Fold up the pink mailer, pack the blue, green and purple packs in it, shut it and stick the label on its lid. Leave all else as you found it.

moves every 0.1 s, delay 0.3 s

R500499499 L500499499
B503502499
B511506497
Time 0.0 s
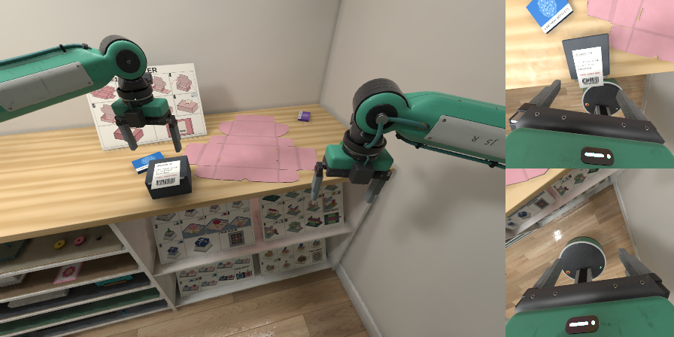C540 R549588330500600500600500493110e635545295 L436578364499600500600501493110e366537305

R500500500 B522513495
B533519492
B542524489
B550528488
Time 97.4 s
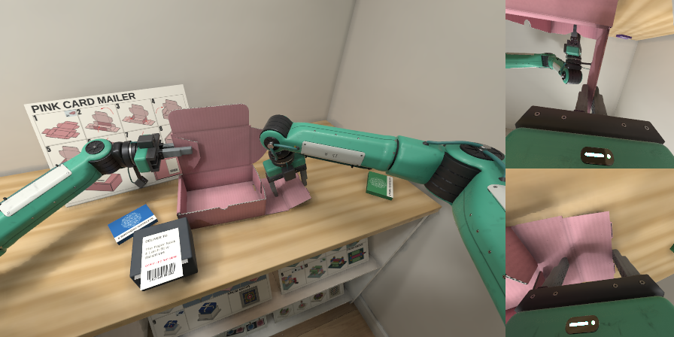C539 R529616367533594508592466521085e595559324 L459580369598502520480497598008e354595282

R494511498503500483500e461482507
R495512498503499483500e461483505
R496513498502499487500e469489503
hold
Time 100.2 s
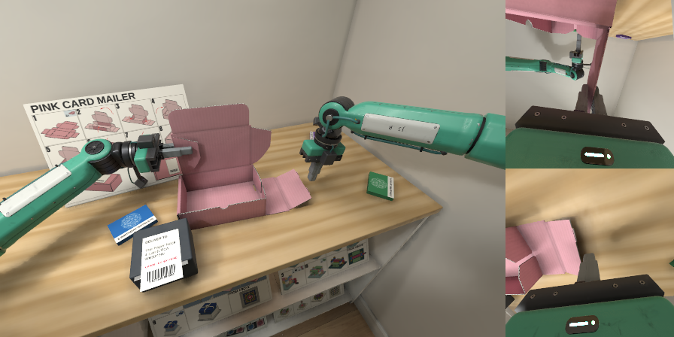C539 R546611371482598496596519522000e622548308 L459580368598502520480497598008e354595281

R497515500497501514500
R499508499
hold
hold
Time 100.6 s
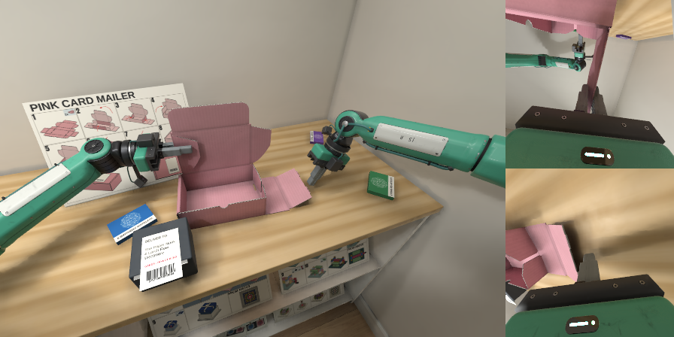C540 R546617371460591491589541520000e626555305 L459579368598502520480497598008e354595281

hold
hold
R500500500
R499500500
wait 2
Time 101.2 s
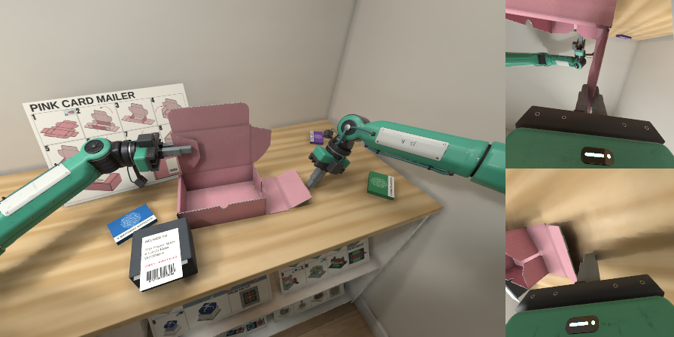C539 R545618372458590491588543520000e627558304 L459579368598502520480497598008e354595281

hold
R490500498498499507500
R481500497497499513500
R478500496496499515500
R478499495496500516500
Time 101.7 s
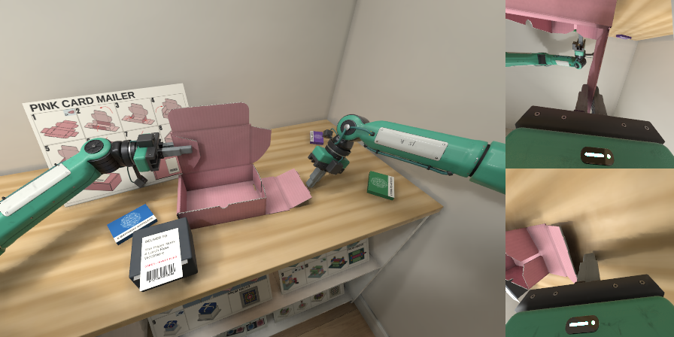C539 R545618372458590491588543520000e627558304 L459579368598502520480497598008e354595281

R476498494496500516500
R474495494498500515500
R474483494501500514500
R475475495504499513530e501505498
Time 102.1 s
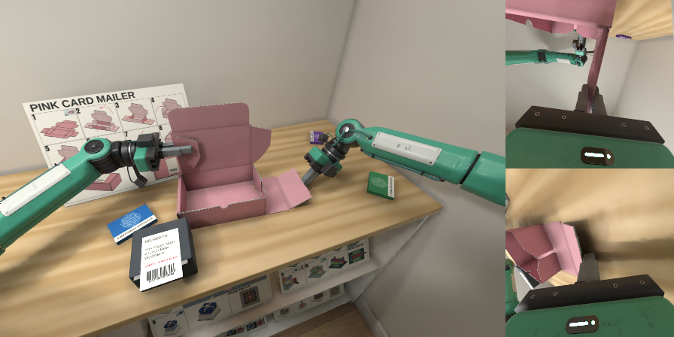C539 R537618370441579485577561518000e627565305 L459579368598502520480497598008e354595281

R474474498508498514500
R473478502511498514540
R472485503512499513531
R467487503513500510500e490522504
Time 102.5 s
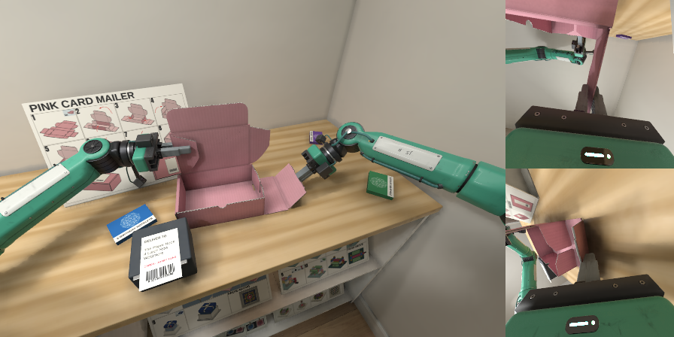C539 R527610368425564486561576520018e627571303 L458580368598502520480497598008e354595281

R464491502514501504500
R465493501515502498500
R468497500515504493500
R475502499514506490500
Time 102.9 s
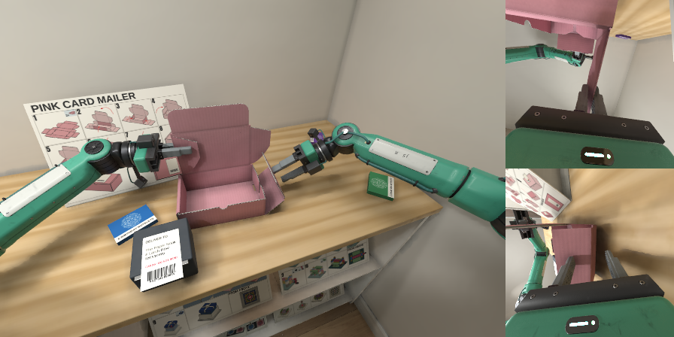C539 R516604370416554494549581533060e626576304 L459580368598502520480496598008e354595281

R481504499513507489500
R486505499512508488500
R492506500510509487500e491464509
R497506499509509486495
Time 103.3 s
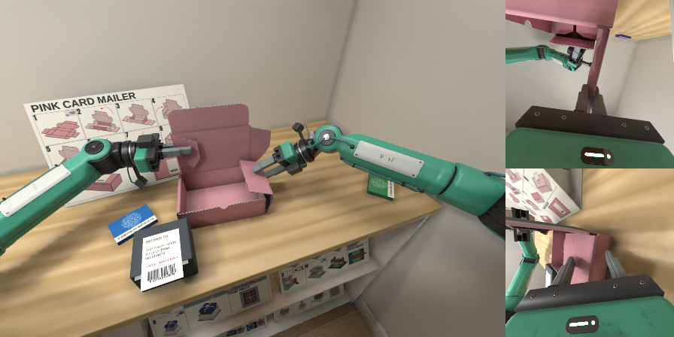C539 R503603370420559509556569546060e622572308 L459580369598502520480497598008e354595281

R500505499509509486500
R502506499508509486488
R502507499507510486500
R503508500507510485500
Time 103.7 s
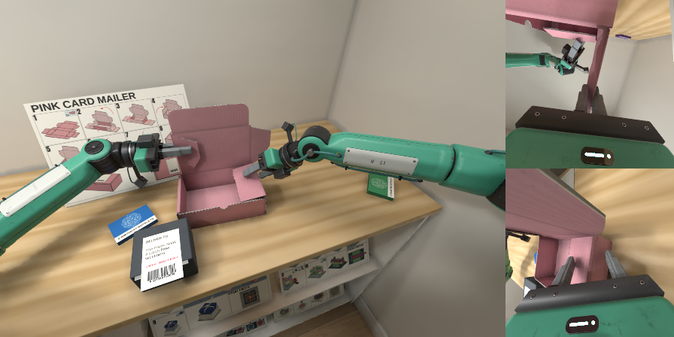C539 R499605369436571530575547547060e617555312 L459580368598502520480497598008e354595281

R503509499506510485500
R504510499504511485480
R506513500503511485500
R507514501503510486494
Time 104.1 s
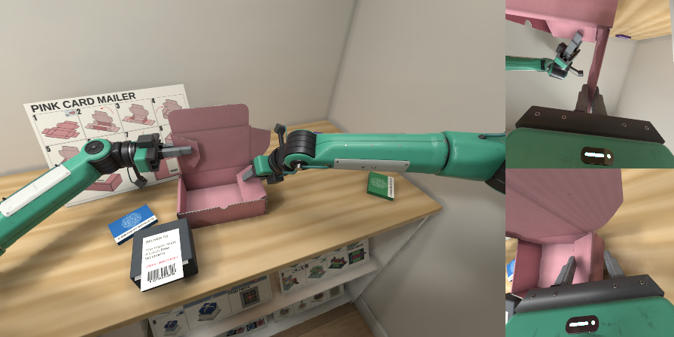C539 R500608369457578546588525540049e610549316 L459580369598502520480497598008e354595281

R507512501503508488500
R508510501502506491500
hold
R505504500
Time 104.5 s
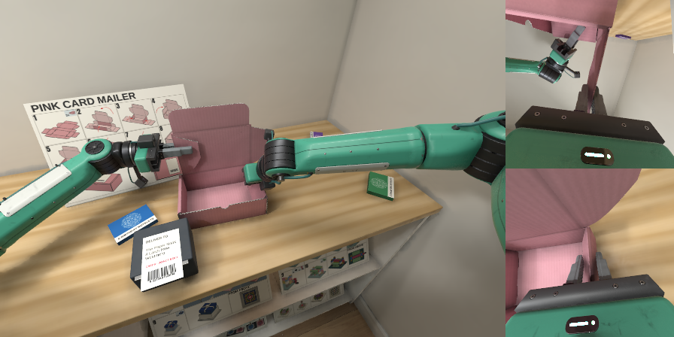C539 R501612369477581554596508528025e602546320 L459580369598502521479497598008e354595281

hold
R503503500499501499484
hold
hold
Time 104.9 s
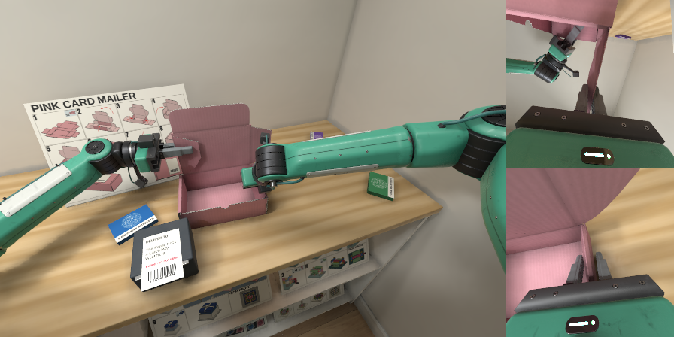C539 R502614369486581556597500523025e598545321 L459580369598502521479497598008e354595281

hold
hold
R502501500500500499497
R502501499500500499497
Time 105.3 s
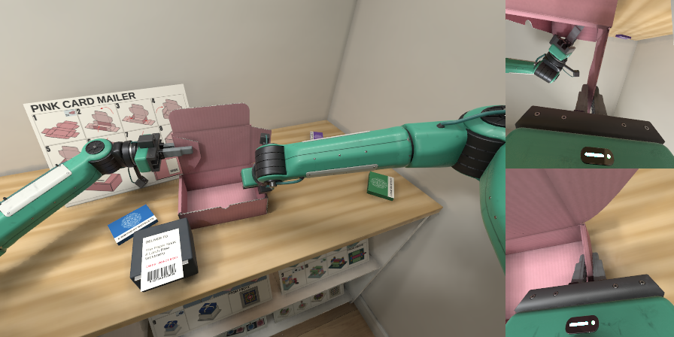C539 R502614369486582556597500523012e598545321 L459580368598502521479497598008e354595281

hold
hold
hold
hold
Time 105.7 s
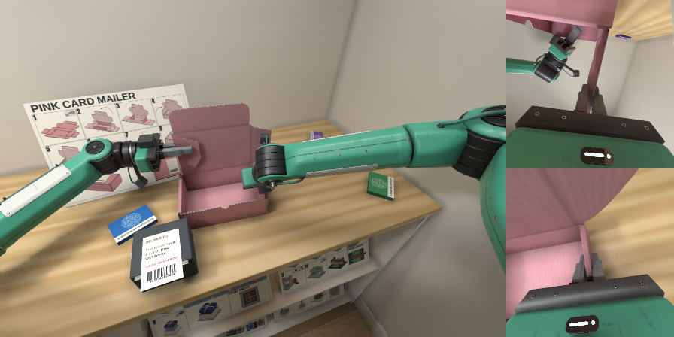C539 R502614369487582556597500523010e598545321 L459580368598502521479497598008e354595281

hold
hold
hold
hold
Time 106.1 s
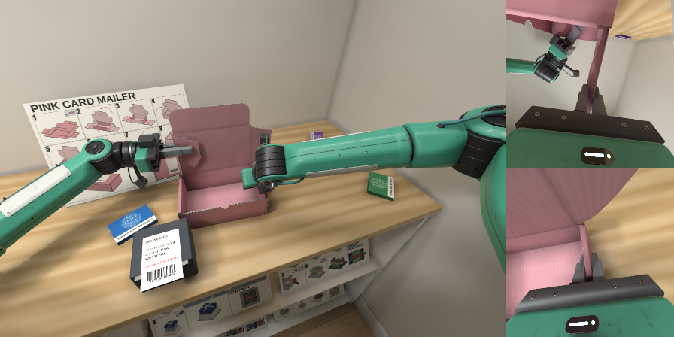C539 R502614369487582556597500523010e598545321 L459580368598502521480497598008e354595281

hold
hold
hold
hold
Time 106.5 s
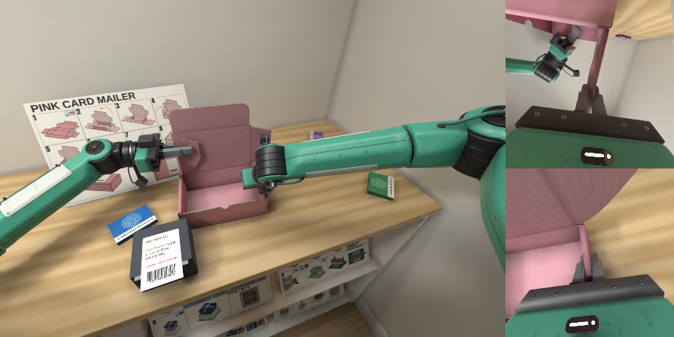C539 R502615369487582556597500523009e598545321 L459580368598502521480497598008e354595281

R501506499
R500511499
R500517499
R499519499
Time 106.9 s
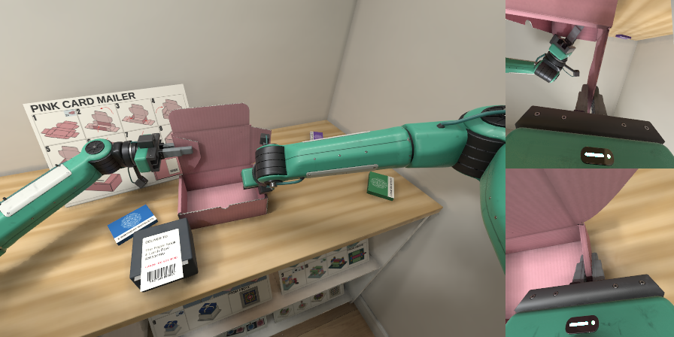C539 R502615369487582556597500523009e598545321 L459580368598502521480497598008e354595281

R499518499
R499516500500500500503
hold
R499513501503500501495
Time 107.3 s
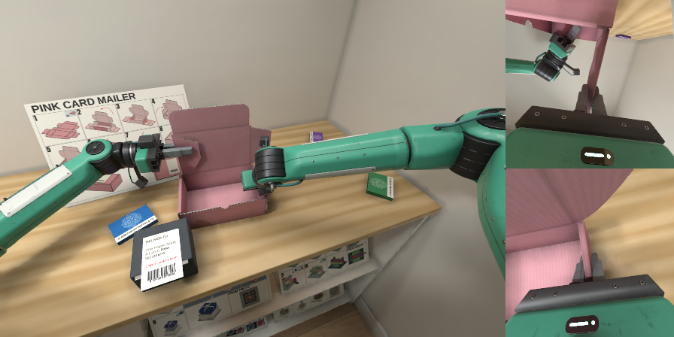C539 R502617370487582555597500523010e597547322 L459580369598502521479496598008e354596282

hold
hold
hold
hold
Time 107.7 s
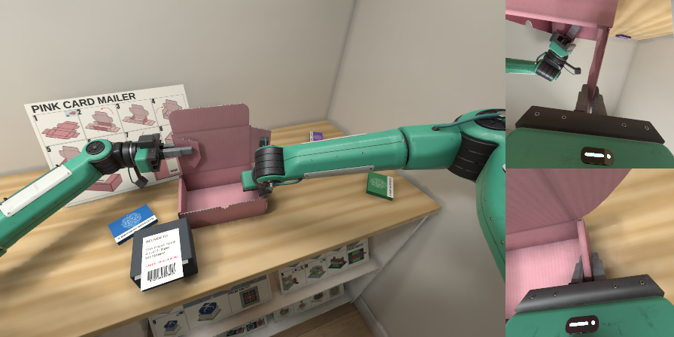C539 R502617369487584553597500523010e597547322 L459580369598502521479497598008e354596282

hold
R499512501504500501504
hold
R500512502504501500520
R504512503506504494500
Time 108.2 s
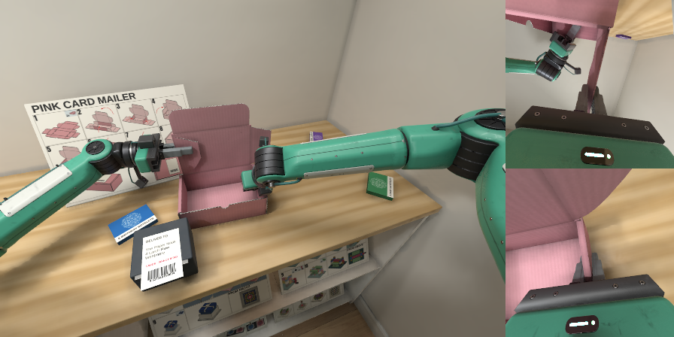C539 R502617369488584553597500523014e597547322 L459580369598502521480497598008e354596282

R509512504507508489500e478498507
R507512504507507492500e481499506
hold
R501512502504502499500
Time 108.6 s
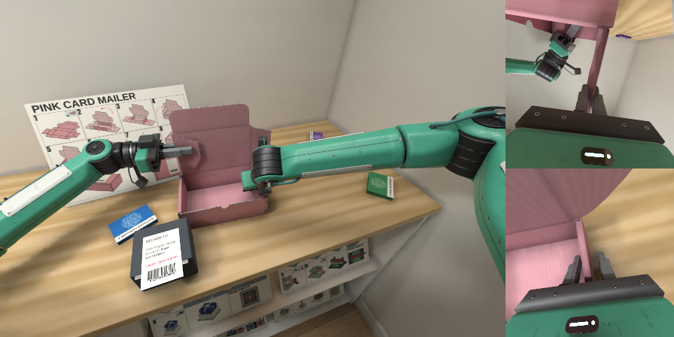C539 R503617370493584554598495521034e596546323 L459580369598502521480497598008e354596282

R500511502504501500497
R498506502504500502500
R495500501503497505500
R493495500502495507500
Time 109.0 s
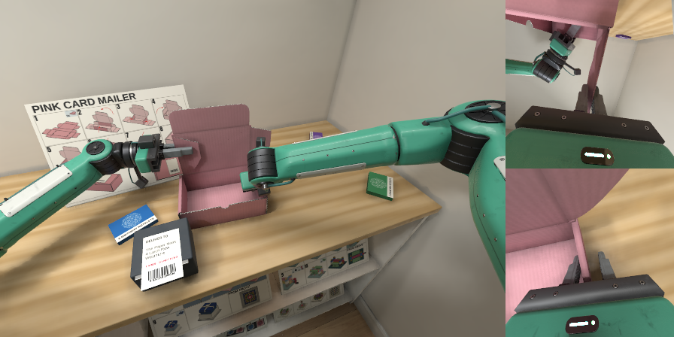C539 R505618370499583555598490517034e593544324 L459580369598502521480497598008e354596282

R494488498502495507500
R498475489502497505500
R504465480501499502500
R509463477498500500500
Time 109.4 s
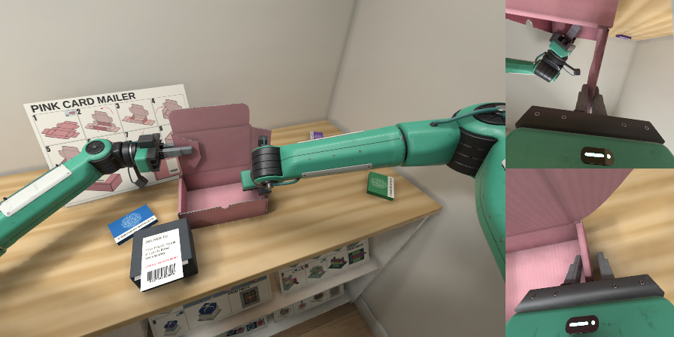C540 R502615369489583555597498522031e597544321 L459580368598502520480497598008e354595281

R512468481495500499500
R517474487491500498500
R521479491488500497500
R524481494486500497500
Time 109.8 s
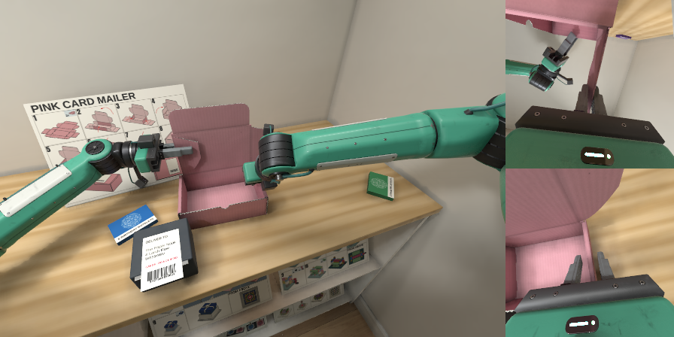C539 R505603362487583554597500523031e601538319 L459580368598502520480497598008e354595281

R523484495486500497500
R516489497490500498500
hold
hold
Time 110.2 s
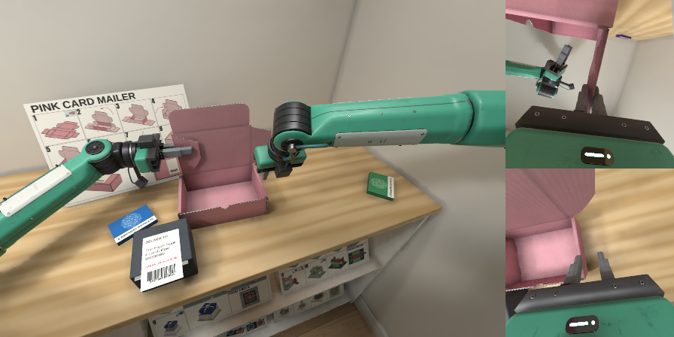C539 R514593358491593537597500523031e609532313 L459580368598502520480497598008e354595281

hold
hold
hold
R501501500
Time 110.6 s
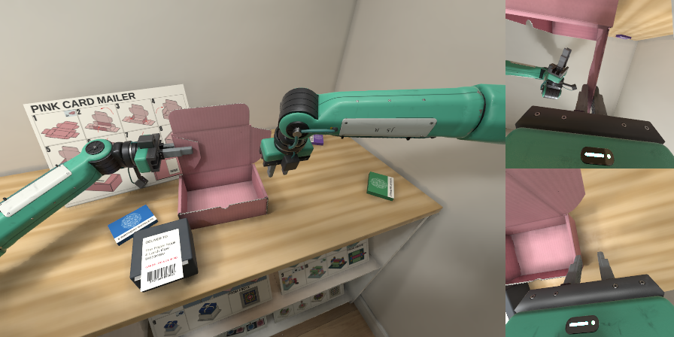C539 R516592357492594533597500523031e609531312 L459580368598502520480497598008e354595281

hold
R501500500
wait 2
R501500500
R501501500e498497501 L501507499
Re498494502 Le501495500
R500500499e498493503 Le502492499
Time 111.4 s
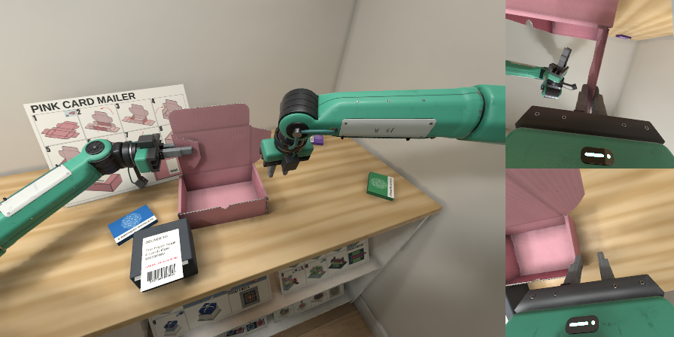C539 R516593358492594533597500523031e609531312 L459580368598502520480497598008e354595281

Re499493504 Le502491498
Re498492504 Le502489498
Re498491504 Le503488498
Re498491504 Le503488498
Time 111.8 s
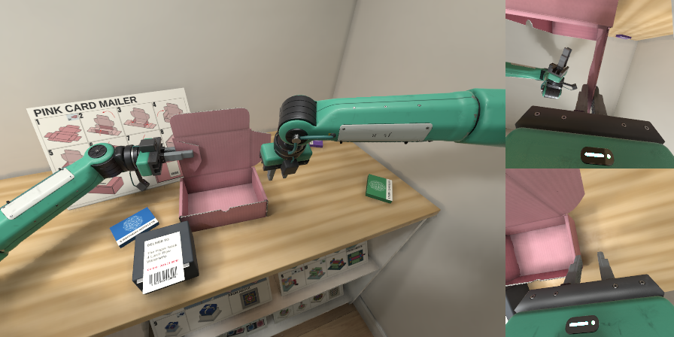C539 R516598358492594533597500523031e609533313 L459585368598502520480497598008e355598280

Re498492504 Le503488499
Re498493503 Le502490499
R501499499e498494503 Le502492500
Re499496502 L501506499e502494500
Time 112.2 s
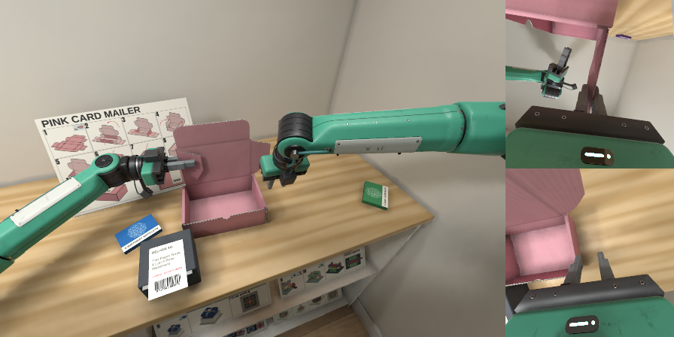C539 R516606358492594533597500523031e609537314 L459593368598502520480497598008e356601279

hold
hold
hold
hold
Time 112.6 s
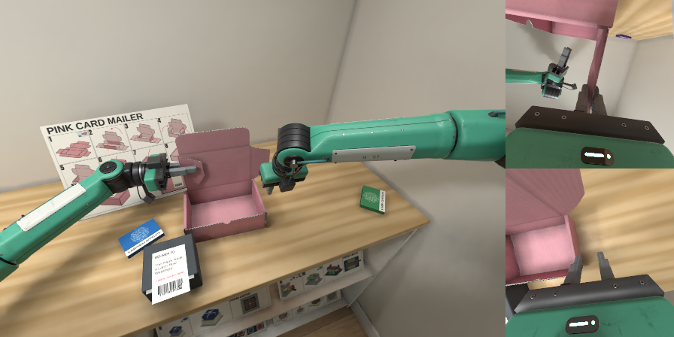C539 R516610358492594533597500523031e609539315 L459597368598502520480497598008e356603278

hold
R502499500500501500500 L503506500 B500500501
R505499500 L506506501499501503500 B500501503
R508499499500501500500 L509506501 B500501506
R510500499500501500500 L511506501499501503500 B499502507
R512500499500502500500 L514506502499502502500 B499502509
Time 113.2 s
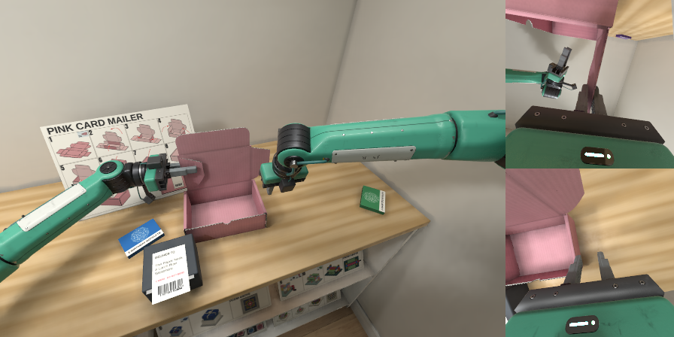C539 R516610358492594533597500522031e609539315 L460597369598502520480497598008e357603279

R514499498500502500500 L516506502499502502500 B499503511
R517499498500503500500 L519506503499503502500 B499503513
R519500499500503500500 L521506504499503502500 B499503515
R521500498500503500500 L523506504500503502500 B498504517
